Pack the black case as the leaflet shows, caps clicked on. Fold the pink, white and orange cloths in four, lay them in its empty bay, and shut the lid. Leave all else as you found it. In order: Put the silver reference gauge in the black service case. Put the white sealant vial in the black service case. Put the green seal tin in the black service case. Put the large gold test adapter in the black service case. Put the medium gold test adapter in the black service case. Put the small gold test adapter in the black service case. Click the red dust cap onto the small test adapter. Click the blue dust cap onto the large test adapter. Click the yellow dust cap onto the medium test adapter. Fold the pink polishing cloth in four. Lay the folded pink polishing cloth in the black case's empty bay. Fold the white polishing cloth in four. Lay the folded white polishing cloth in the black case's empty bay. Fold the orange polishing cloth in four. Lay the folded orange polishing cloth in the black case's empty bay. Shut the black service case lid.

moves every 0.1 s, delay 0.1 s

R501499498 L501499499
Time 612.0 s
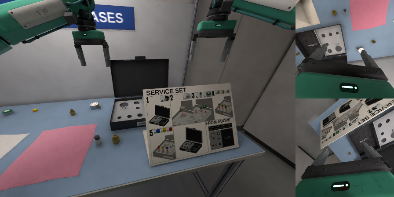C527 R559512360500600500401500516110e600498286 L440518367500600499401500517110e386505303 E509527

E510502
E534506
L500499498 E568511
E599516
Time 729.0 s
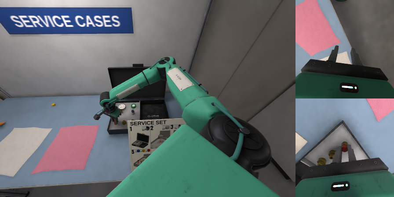C543 R441651351500600500409500542019e524560372 L352617266500600501446501416040e352542174 E460543

hold
hold
hold
hold
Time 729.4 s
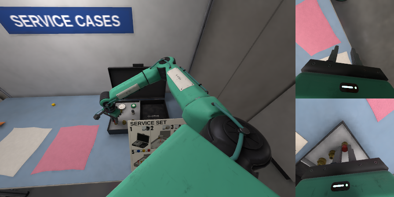C543 R441651350500600499409500542019e525560372 L352617266501600501446501416040e353541174 E460543

R502498500
R502496500
R501496500
R501496500
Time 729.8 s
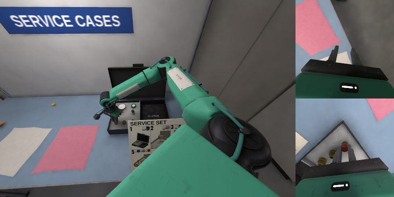C543 R441650350500600499409500542019e525559372 L352617266501600501446501416040e353541174 E460543

hold
hold
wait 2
R501501500
R501502500
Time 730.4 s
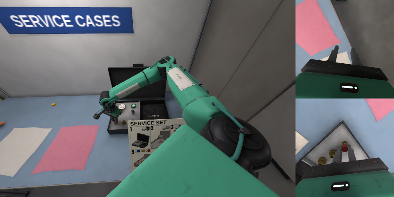C543 R441650350500600499409500542019e525559372 L352617266501600501446501416040e353541174 E460543

R502503500
R502503500
R501503500
R501503500
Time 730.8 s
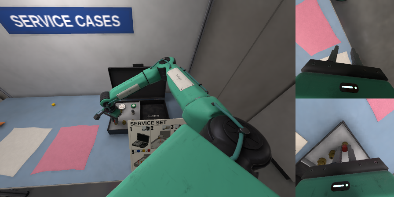C543 R441651350500600500409500542019e525560372 L352617266501600501446501416040e353542174 E460543

R501499500
hold
hold
hold
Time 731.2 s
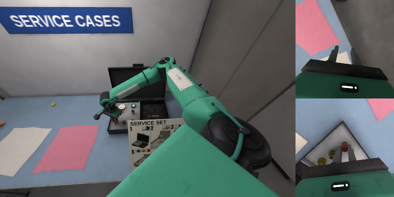C543 R441651350500600500409500542019e525560372 L352617266501600501446501416040e353542174 E460543

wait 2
R501500500500500500514
R502499500500500500513
hold
R501499500
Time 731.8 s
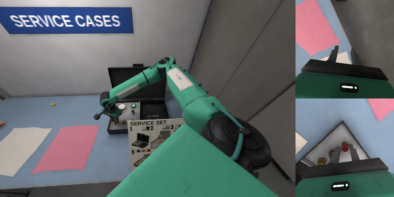C543 R441651350500600500409500542032e525560372 L352617266501600501446501416040e353541174 E460543

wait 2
R501495499
R501488499
R502477500
R503468500
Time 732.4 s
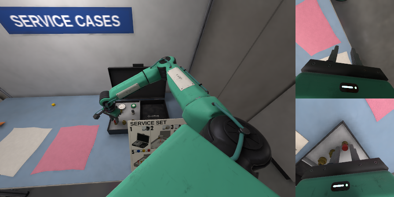C543 R441649350500600499409500542032e525559372 L352617266501600500446501416040e353541174 E460543

R509462503
R518462507
R530474511
R540487515e539491502
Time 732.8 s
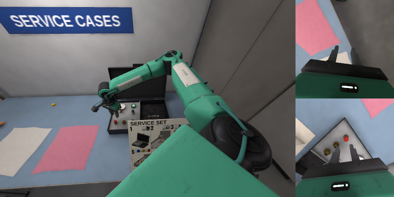C543 R445633352500600500409500542032e532551373 L352617266501600501446501416040e353542174 E460543

R544494517
R545497517
R544498517
R544497517
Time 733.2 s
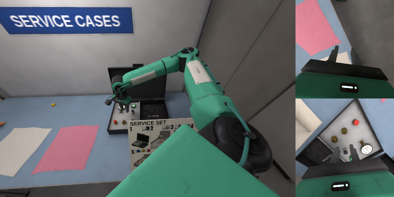C543 R462630359499600500409500542032e551549373 L352617266501600501446501416040e352542174 E460543

R544497516
R543498515500501500500e541501490
R536499513500506501500e535501490
R528499510499512503503
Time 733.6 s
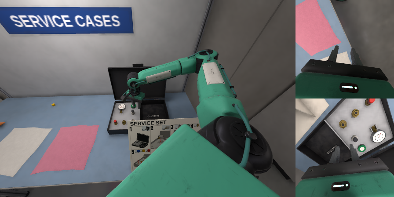C543 R481629367499600500410499543032e572550369 L352617266501600500446501416040e352542174 E460543

R525499509499516504500
R524499509499516504500
R524499508499516504500
R524499508498516505500
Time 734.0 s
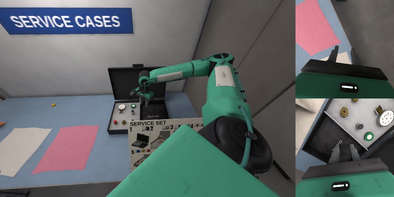C543 R492629372493600499421495561035e587553364 L352617266501600500446501416040e352542174 E460543

R524499508498516505500
R524499508499516504500
R524499508499516504503
R523499509499516505500
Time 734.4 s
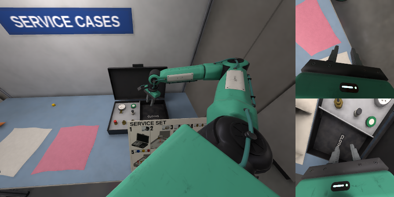C543 R503629376486599499438492578035e600556357 L352617266500600500446501416040e352542174 E460543

R524499509499516505500
R524499509499516504500
R524499508499516504500
R524499508499515504500
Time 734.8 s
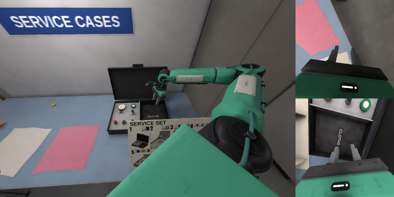C543 R513629380479598501460490591038e611558348 L352617266500600500446501416040e352542174 E460543

R524499509499515504503
R524499509499516505500
R524499509499516505500e517507479
R524498509499516504500e515508480
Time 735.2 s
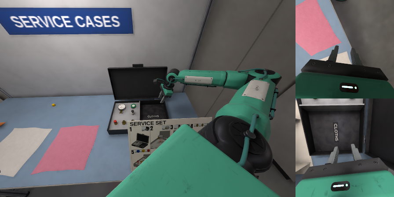C543 R525629385472596506487491599041e622561336 L352617266500600500446501416040e352542174 E460543

R524498509499516504500e513508482
R524499509499516505503
R524500509499516505500
R524499509499516504500
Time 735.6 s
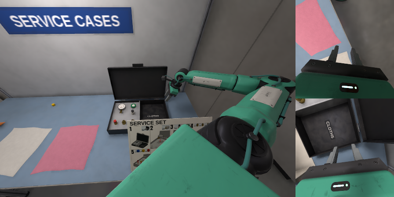C543 R534628389468594510509492599044e627563330 L352616266500600500446501416040e352541174 E460543

R523499509499515504500
R521500510499515504500
R519502512499516504500e505505490
R517504512499515505500
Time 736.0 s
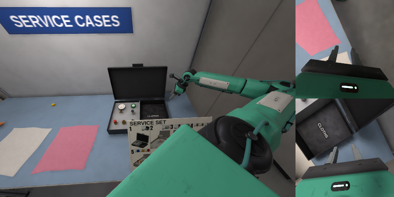C543 R545628395465592517536496593044e632566321 L352616266500600500446501416040e352541174 E460543

R513506512499510506500
R510507512500503508500
R506507512501496510500
R504508512502490511500
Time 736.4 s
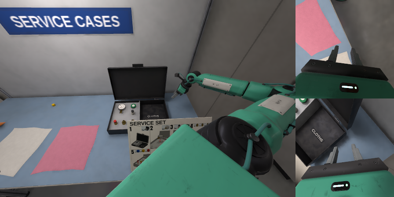C543 R550632401457588520546502589044e633567319 L352617266500600500446501416040e352542174 E460543

R502510513503488512500
R500510513503488512500
R498511514503489512500
R497512514502489512500
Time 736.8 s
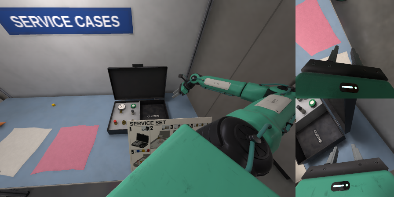C543 R550637407439578514529506596044e630568323 L352617266500600500446501416040e352542174 E460543

R496512514502488512500e484491527
R497512514503488512500e479485533
R497512513503488512500
R497511514503489512500
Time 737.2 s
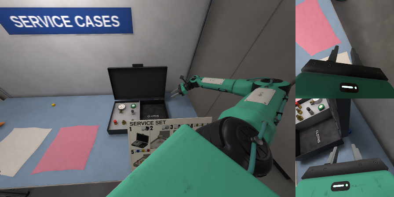C543 R549642413426567505513507599044e624565333 L352617266500600500446501416040e352542174 E460543

R497510515503489512500e461491543 Le499500502
R497510515503489511500
R497512513503489512500
R496509511503491510500
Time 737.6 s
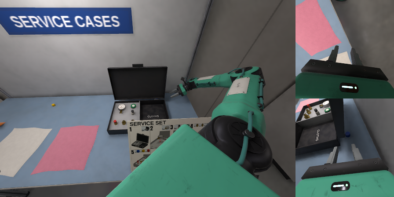C543 R549648419416554494495504600044e609562350 L352617266500600500446501416040e352542174 E460543

R498505507502494507500e476518514
R498503503501496504500e486517507
hold
hold
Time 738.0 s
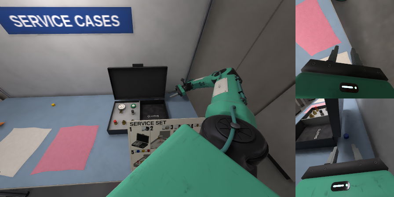C543 R548651423411544486484500599044e597569357 L352617266500600500446501416040e352542174 E460543

hold
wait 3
R500498498
R499498498
R499498498
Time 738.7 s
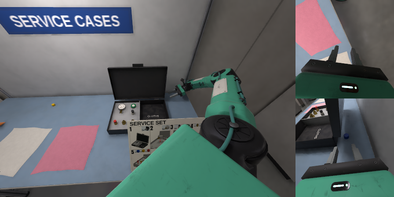C543 R547651423411544486484500599044e597569358 L352617266500600500446501416040e352542174 E460543

hold
hold
R499499498
R498500498
R497501499
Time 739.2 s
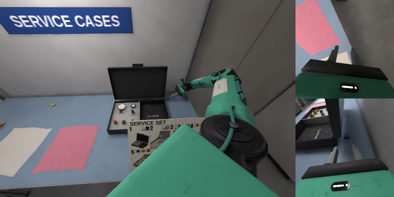C543 R547651423411544486484500599044e597569358 L352617266500600500446501416040e352542174 E460543

R496502499
R495502498
R495501498
R495501498
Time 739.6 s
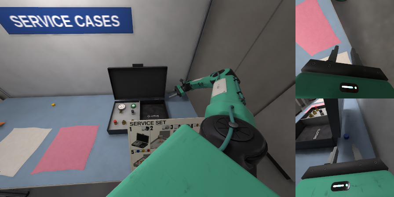C543 R545653423411544486484500599044e596570358 L352617266500600500446501416040e352542174 E460543

R495502498e499506500
R495502499
R496502499
R495501499
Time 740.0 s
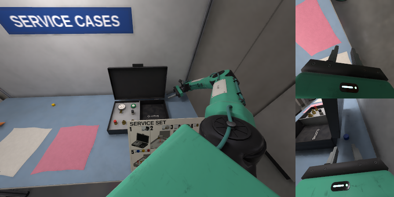C543 R543654423411544486484500599044e596571358 L352617266500600500446501416040e352542174 E460543

R495501498
R495502498
R496502498
R496502499
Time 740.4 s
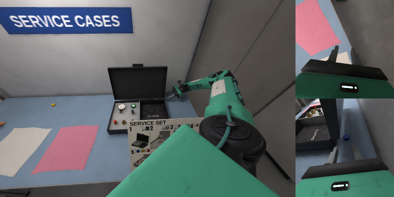C543 R541655423411544486484500599044e595572358 L352617266500600500446501416040e352542174 E460543

R495502499500500501500
R495501499
R495501498
R495501498
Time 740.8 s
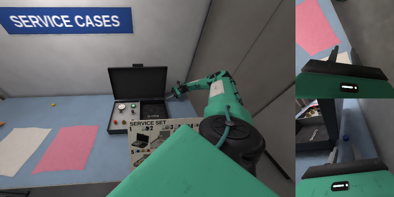C543 R539657423411543486484500599044e594573359 L352617266500600500446501416040e352542174 E460543

R495502499
R495502499
R495501498
R496501498
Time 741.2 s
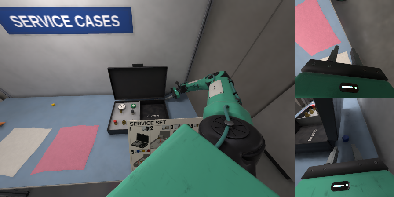C543 R537658423411543486484500599044e593574360 L352617266500600500446501416040e352542174 E460543

R496501499
R495501499
R494501498
R495501498
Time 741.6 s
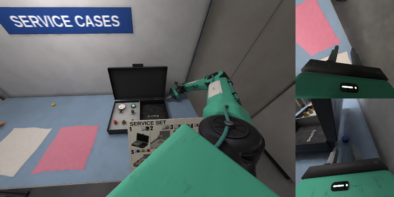C543 R535659423411543486484500599044e592574360 L352617266500600500446501416040e352542174 E460543

R495501498
R495501499
R495501499
R495500499
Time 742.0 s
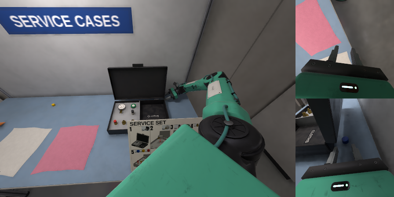C543 R532660422411543486484500599044e591575361 L352617266500600500446501416040e352542174 E460543

R495500498
R494500498
R494500498
R495499499
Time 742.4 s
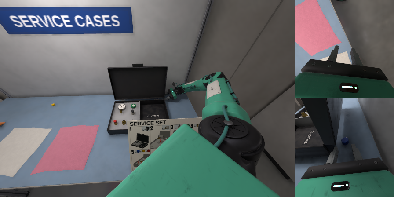C543 R530661422411543486484500599044e590575361 L352617266500600500446501416040e352542174 E460543

R495499499
R495500499
R494500498
R494499498
